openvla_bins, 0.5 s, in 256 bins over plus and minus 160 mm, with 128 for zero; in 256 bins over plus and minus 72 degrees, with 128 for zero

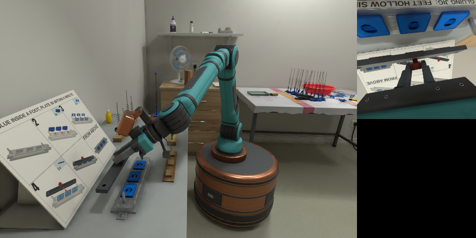R -196 122 659, -83 56 3, 19 33 -92, 25. Base. Camera 434, 1 -94 -33

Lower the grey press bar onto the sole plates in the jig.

155 129 126 128 127 126 1 128 128 128
